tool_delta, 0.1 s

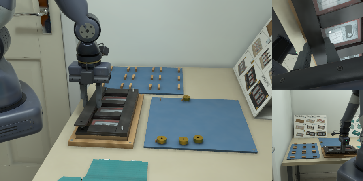R -135 436 915, -1 100 0, 99 1 -11, 29. Base. Camera 480, -1 40 92, 100 2 0

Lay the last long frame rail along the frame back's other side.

R500500500500500500494 B500500500
